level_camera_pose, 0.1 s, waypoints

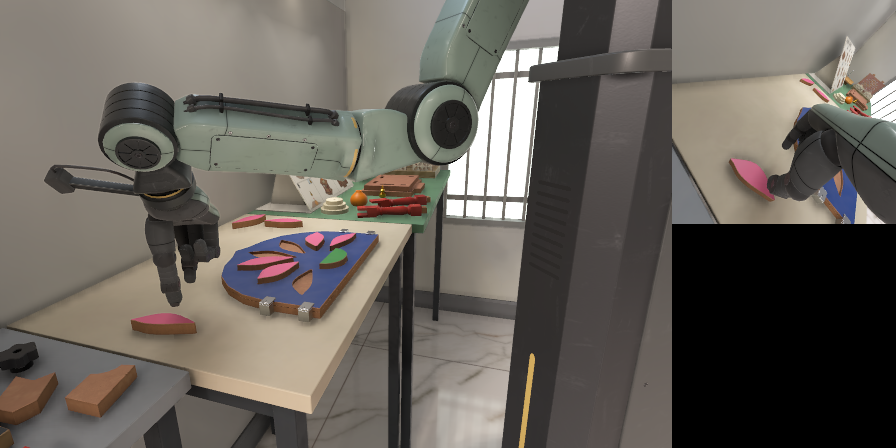R -238 240 534, -5 100 0, -5 0 100, 31, tips 19 21 149, 20 91 150, 8 52 89, -13 48 79. Base. Camera 302, -1 28 96, 100 4 0
R441560383495600500495500600031t500500500i500500500m500500500r500500500 B500500500

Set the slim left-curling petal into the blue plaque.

R435562378499600500510500599031t500501500r500501499 B501500500
